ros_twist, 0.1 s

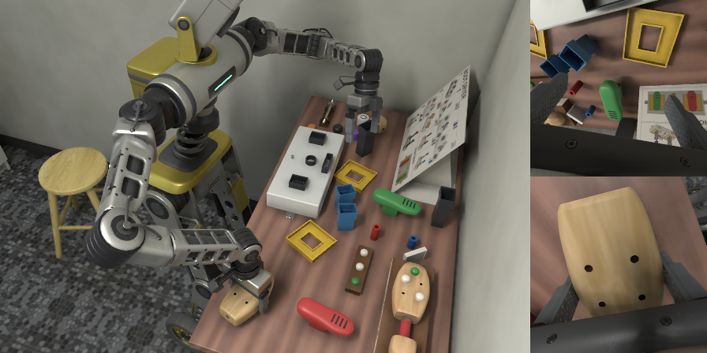R 340 -282 30, 1 0 -100, -99 17 -1, 83. L 408 258 192, 17 -29 -94, 31 92 -23, 110. Base. Camera 676 -782 1037, -35 62 -70, 87 49 -1

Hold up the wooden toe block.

right_twist: {linear: {x: 0.005, y: 0.168, z: 0.091}, angular: {x: 0.66, y: 0.02, z: -0.56}}
right_gripper: {position: 0.073}
left_twist: {linear: {x: 0.000, y: 0.000, z: 0.000}, angular: {x: 0.00, y: 0.00, z: 0.00}}
left_gripper: {position: 0.110}
cmd_vel: {linear: {x: 0.000, y: 0.000}, angular: {z: 0.00}}
